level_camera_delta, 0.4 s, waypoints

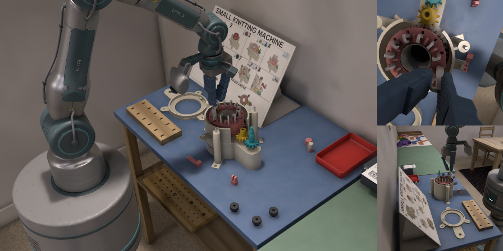R 3 951 1276, -1 100 0, -82 -1 -57, 12. Base. Camera 1160, -5 63 77, 100 8 0

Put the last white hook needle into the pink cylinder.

R500512500500500500488 B500500500
